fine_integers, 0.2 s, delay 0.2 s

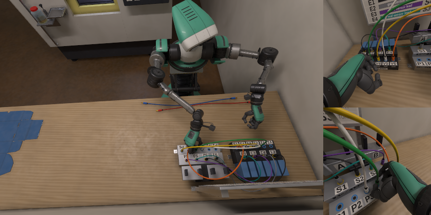R 753 -21 76, 38 34 -86, 67 -74 0, 12, tips 18 27 108, 18 66 108, 6 43 71, -10 42 62, -22 40 56. L 628 277 122, 24 -35 -91, -89 -44 -7, 0, tips 18 -36 105, 19 -58 106, 6 -43 73, -10 -40 65, -21 -39 59. Base. Camera 929 -191 1003, -45 -3 -89, 3 100 -5
75321,-2144,7604,-26686,-10300,-7368,1250,1762,2707,10781,1752,6616,10751,649,4297,7107,-1011,4153,6231,-2168,4016,5630,62797,27709,12200,24644,-15575,5972,32,1803,-3557,10489,1891,-5848,10630,615,-4331,7328,-996,-4020,6499,-2097,-3919,5863,0,0,0

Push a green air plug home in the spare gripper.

72659,-5023,10722,-26712,-11029,-6863,671,1734,3153,10642,1703,6396,10780,640,4334,7471,-1008,4039,6599,-2066,3912,5967,61160,30333,11525,24832,-17707,3857,476,1792,-3263,10624,1809,-6155,10752,625,-4329,7477,-1000,-4025,6576,-2124,-3933,5962,2,-5,-4
